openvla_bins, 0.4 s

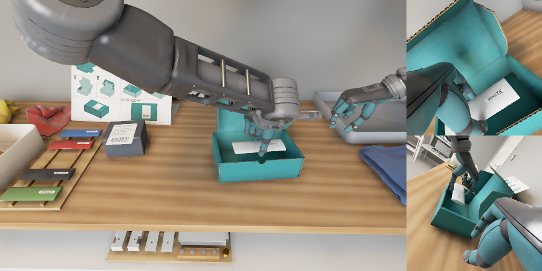R 389 -26 651, -24 78 58, -95 -30 2, 14, tips 15 27 124, 15 67 125, 7 43 74, -10 40 66. L 153 24 638, 1 78 62, 7 62 -78, 27, tips 15 -17 124, 15 -74 125, 6 -44 67, -10 -42 59. Base. Camera 471, -1 -83 -55

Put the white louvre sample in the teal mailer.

128 128 128 128 128 128 37 128 128 128 128 128 128 128 128 128 128 128 128 127 141 177 137 127 128 32 128 128 128 128 128 128 128 128 128 128 128 128 128 128 128
